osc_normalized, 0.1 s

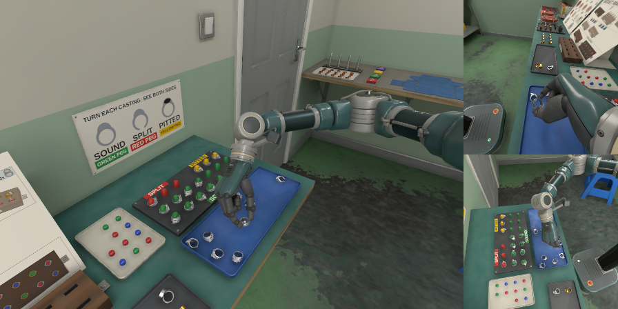R 474 -108 87, -45 20 -87, 42 91 -1, 10, tips 15 29 125, 15 64 126, 7 43 72, -10 40 63, -22 40 57. Base. Camera 322 292 550, 35 -76 -55, -90 -43 1

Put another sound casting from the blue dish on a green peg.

[-0.005, -0.021, 0.079, 0.054, 0.177, -0.099, 1.00, 0.000, 0.000, 0.000, 0.000, 0.000, 0.000, 0.000, 0.000, 0.000, 0.000, 0.000, 0.000, 0.000, 0.000, 0.000, 0.000, 0.000, 0.000]
